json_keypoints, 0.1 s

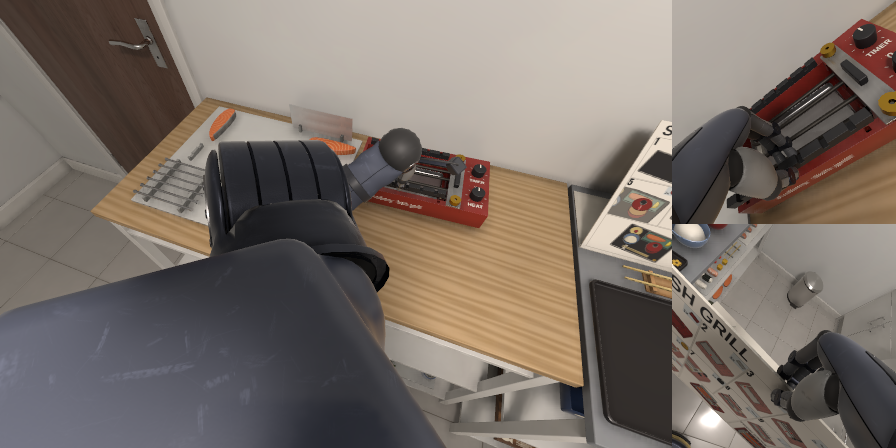R 416 -375 334, -16 14 -98, 73 -65 -21, 0, tips 15 39 124, 21 54 125, 4 50 126, -13 46 121, -27 50 109. L 367 487 98, 2 2 -100, -57 -82 -2, 7, tips 16 -36 124, 24 -58 125, 7 -58 126, -10 -43 56, -22 -42 51. Base. Head 73 56. Camera 71 68 646, 17 53 -83, 95 -30 0
{"right": {"points": [435.2, -391.1, 451.6, 409.2, -368.3, 336.2, 423.8, -381.3, 332.1], "thumb": [14.6, 38.8, 124.3], "index": [21.0, 53.6, 125.1], "middle": [3.7, 50.2, 126.0], "ring": [-12.7, 46.3, 121.2], "little": [-27.5, 49.6, 108.7]}, "left": {"points": [365.4, 485.5, 218.0, 359.5, 476.1, 97.8, 375.2, 498.6, 98.4], "thumb": [15.5, -35.8, 124.5], "index": [23.8, -58.4, 125.3], "middle": [6.6, -58.1, 125.5], "ring": [-10.1, -43.0, 55.7], "little": [-22.1, -42.1, 50.8]}, "base": [0.0, 0.0, 0.000], "head": [1.266, 0.978]}

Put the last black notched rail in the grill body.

{"right": {"points": [435.2, -391.1, 452.4, 409.1, -368.2, 337.1, 423.7, -381.3, 332.9], "thumb": [12.9, 54.8, 118.3], "index": [20.3, 44.5, 121.6], "middle": [4.3, 45.9, 123.8], "ring": [-12.4, 43.8, 119.9], "little": [-27.5, 49.5, 108.6]}, "left": {"points": [365.9, 483.9, 211.9, 361.6, 479.4, 91.7, 373.2, 495.7, 92.3], "thumb": [16.3, -48.0, 120.4], "index": [22.9, -53.5, 123.8], "middle": [5.8, -51.8, 122.7], "ring": [-10.2, -43.3, 55.5], "little": [-21.7, -42.1, 50.7]}, "base": [0.0, 0.2, 0.000], "head": [1.265, 0.978]}
